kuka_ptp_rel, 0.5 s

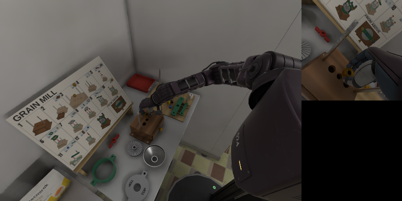R joints 12 54 -36 115 22 -64 52, 440 -246 125, -1 -1 -100, 100 -7 -1, 17, tips 13 23 105, 20 53 105, 5 53 105, -8 34 48, -18 34 44. Torso joints 803. Base. Camera 262 182 742, 22 -63 -74, -96 -29 -4

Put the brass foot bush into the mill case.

PTP_REL {A1 -1.07, A2 -0.64, A3 -0.12, A4 -1.04, A5 -1.38, A6 1.84, A7 0.34}
GRIP(2.7)
SET_little({little_x -0.3, little_y 1.0, little_z -1.0})
